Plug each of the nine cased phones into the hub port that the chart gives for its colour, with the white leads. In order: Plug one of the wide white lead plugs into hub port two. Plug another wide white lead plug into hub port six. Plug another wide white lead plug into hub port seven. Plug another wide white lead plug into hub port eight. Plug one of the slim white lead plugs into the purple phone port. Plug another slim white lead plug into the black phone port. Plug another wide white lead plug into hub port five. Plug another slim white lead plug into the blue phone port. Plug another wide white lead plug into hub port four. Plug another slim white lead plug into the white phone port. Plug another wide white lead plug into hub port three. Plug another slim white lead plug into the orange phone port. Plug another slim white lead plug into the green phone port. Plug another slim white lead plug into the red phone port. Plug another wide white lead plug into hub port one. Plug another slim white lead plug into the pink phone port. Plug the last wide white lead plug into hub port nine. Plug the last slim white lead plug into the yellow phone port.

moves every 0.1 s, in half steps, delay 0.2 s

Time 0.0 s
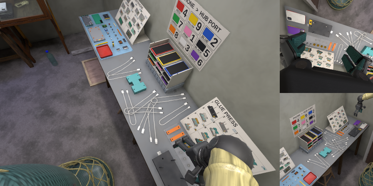C561 R555639258500600500457500590112e484528176

hold
B500500502
B500500507
B500500514
B500500521
R499500503 B500500527
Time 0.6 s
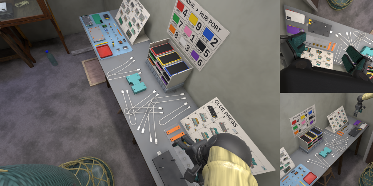C561 R554639260500600500456500590112e485528177

R499500503 B500500534
R499500503 B500500541
B500500547
B500500552
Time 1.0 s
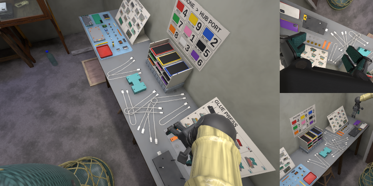C561 R549639273500600500448500585112e487528183

B500500558
R498500501 B500500563
B500500568
B500500571
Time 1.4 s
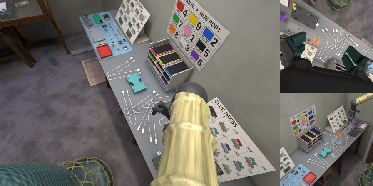C561 R537639296500600500435500576112e490528197

R498498501 B500500575
R498498501 B500500578
B500500581
B500500583
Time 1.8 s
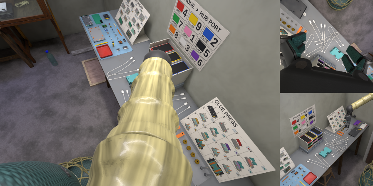C561 R514639323500600500420500560112e491528215

R498500501 B500500584
B500500585
B500500585
B500500585
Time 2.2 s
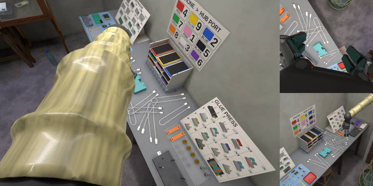C561 R482639347500600500407500538112e486528236

B500500584
B500500582
B500500580
B500500578
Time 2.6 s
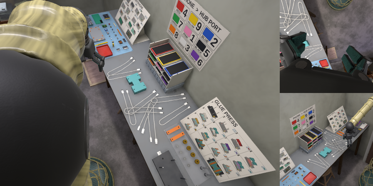C561 R445639362500600500401500513112e477528256

B500500575
B500500571
B500500566
B500500562
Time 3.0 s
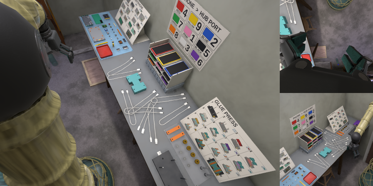C561 R408639368500600500401500490112e463528272

B500500557
B500500552
R502500499 B500500546
B500500539
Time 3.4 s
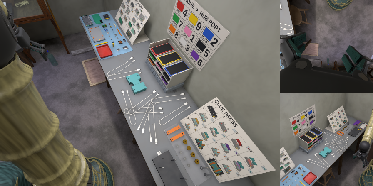C561 R383639366500600500403500474112e450528282

B500500533
B500500527
B500500520
R502500499 B500500512
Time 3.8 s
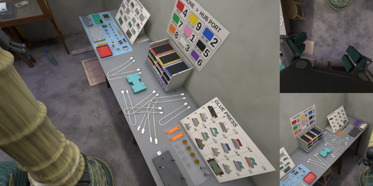C561 R362639362500600500408500461112e441528287

R504498500 B500500506
B504500501
B513500499
B524500499
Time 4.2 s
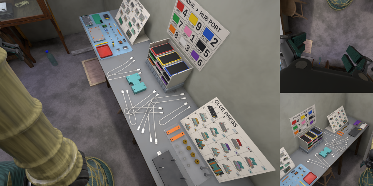C561 R358639361500600500409500458112e438528289

B534500499
B543500499
B551500499
B558500499
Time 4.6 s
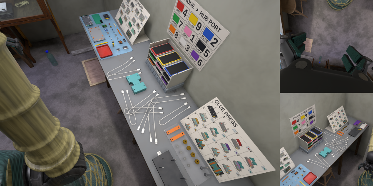C561 R353639371500600500409500459112e435528297

B563500499
B567500499
B568500499
B567500499
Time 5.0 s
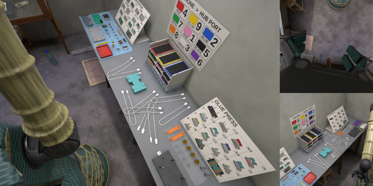C561 R343639395500600500409500459112e425528319

R499500498 B564500499
B559500499
B553500499
B546500499
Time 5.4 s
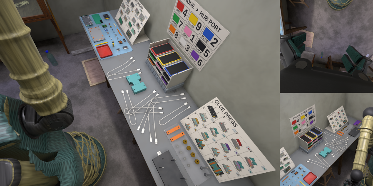C561 R331639421500600500409500459112e413528345

B537500499
B526500499
B515500500
B506500499
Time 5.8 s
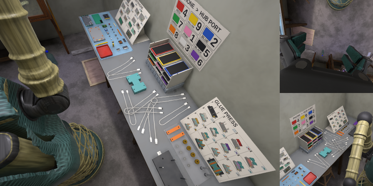C561 R324639438500600500409500459112e405528363

B501500494
B499500485
B499500475
R503500501 B499500466
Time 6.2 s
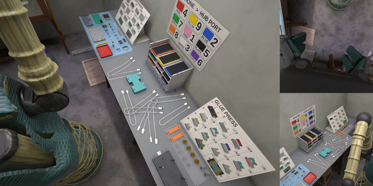C561 R325639440500600500408500460112e404528367

B499500457
B500500449
R502500499 B500500442
R503500501 B500500436
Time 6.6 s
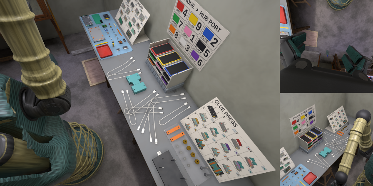C561 R343639444500600500404500471112e412528363

B500500430
B500500425
B500500422
B500500420
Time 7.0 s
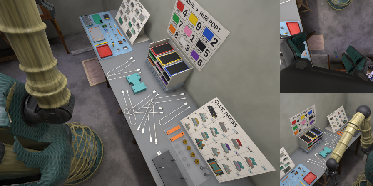C561 R370639446500600500401500488112e425528353

R500500500 B500500418
B500500418
B500500419
B500500421
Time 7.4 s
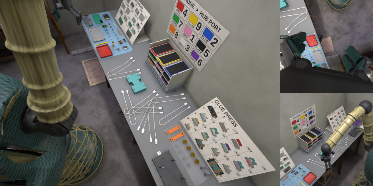C561 R413639440500600500401500515112e439528338

B500500424
B500500428
B500500433
B500500439
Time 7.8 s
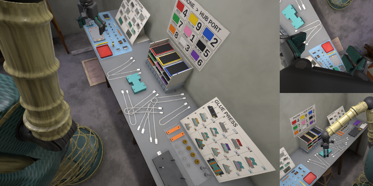C561 R444639427500600500406500535112e449528319

B500500446
R496500502 B500500454
B500500462
B500500471
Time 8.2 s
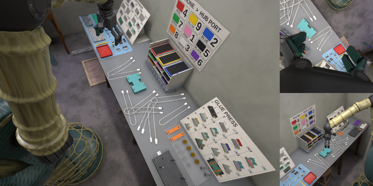C561 R470639409500600500415499553112e454528304

B500500480
R496500502 B500500489
R497500503
hold
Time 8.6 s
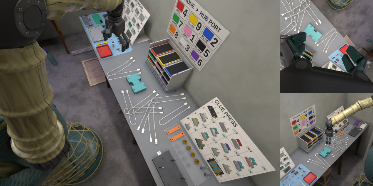C561 R479639401500600500420500560112e455528296

hold
hold
hold
R505516507500504500495
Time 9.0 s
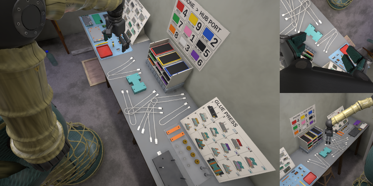C561 R479639401500600500420500560112e455528296

R514538516500508500483
R527566527500514500500
R538588536502518499485
R542604541501522497500
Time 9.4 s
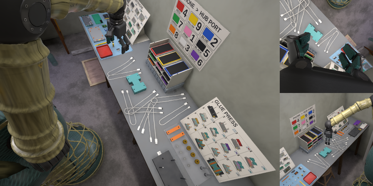C561 R481643402500600500422500562096e455529299

R545610543501522497484
R544610546503522497500
R545610543503524497484
R544610542503524497500e530558587
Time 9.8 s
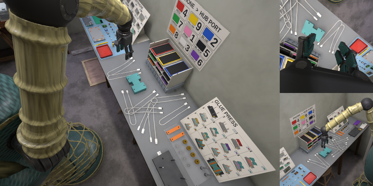C561 R491667412501600500433500575068e459536318

R543610544504524498484e533564586
R545610543504524498500e529570586
R545610543501522497486e524576584
R543608542501522497500e524578579
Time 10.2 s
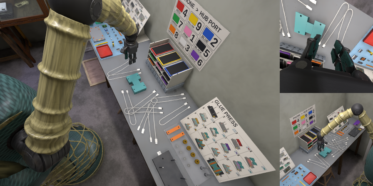C561 R501691422502600501448500585041e466549337

R539604540503520497494e522578571
R531592530503516497500
R519576518503510497500
R508552509
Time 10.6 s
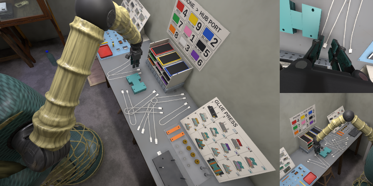C561 R509714431503600501462500592025e472566354

R503532501502502499500
R500514500
hold
hold
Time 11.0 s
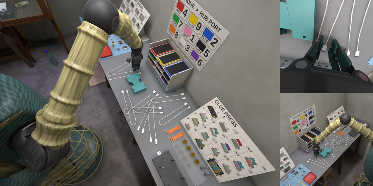C561 R511724432504600501465500594025e474575361

hold
R500500500
hold
R502500499
R501500497
R501500497
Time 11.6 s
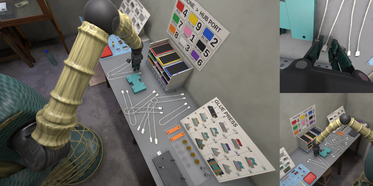C561 R511724432504600502465500594025e474575361

R500500500
hold
R498500501
R496502502500504500500
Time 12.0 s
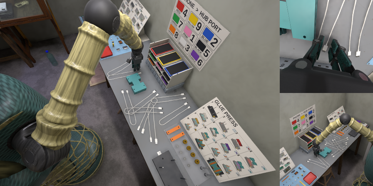C561 R512724432504600502465500594025e474575361

R494506501500508500500
R496508500
R498508501
R500508500
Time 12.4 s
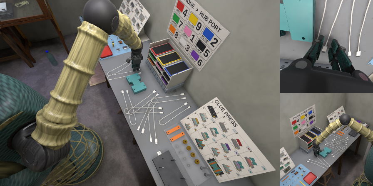C561 R511725432504600502468500595025e473576362

R500510500
R498508501
R498508501
R500508500
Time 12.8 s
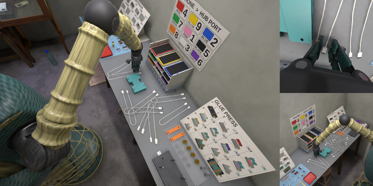C561 R511727432504600502468500595025e473577363

R500508500
R500508500
R500508500
R500508500
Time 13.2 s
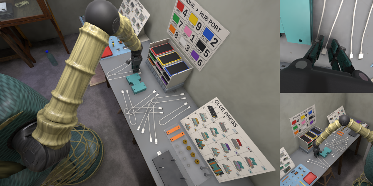C561 R511729432504600502468500595025e474578364

R500508500
R497508499
R497508499
R500508500
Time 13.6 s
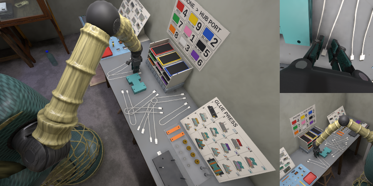C561 R511731432504600502468500595025e474580364

R500508500
R500500500
hold
hold
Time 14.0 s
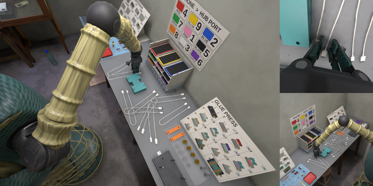C561 R511732432504600502468500595025e474580365

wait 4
R502502499
R503506501
hold
R503506501499502498490
R503506501499502498490
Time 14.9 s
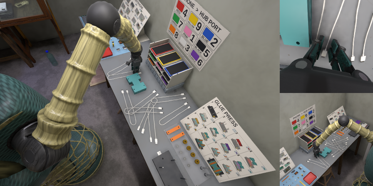C561 R511732432503600501468500595025e475580365

R503506501499500498490
R501506497500500500484
hold
hold
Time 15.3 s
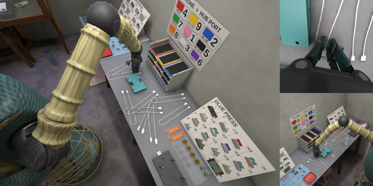C561 R511732433503600501469500595016e474581365

R502506499499500498500
hold
hold
R502490499
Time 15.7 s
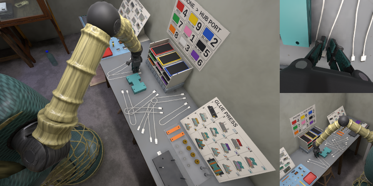C561 R511732433503600501469500595015e475581365

R506472499499498498500
R512458501501492497500
R520454500501486497500
R533468501500484496500
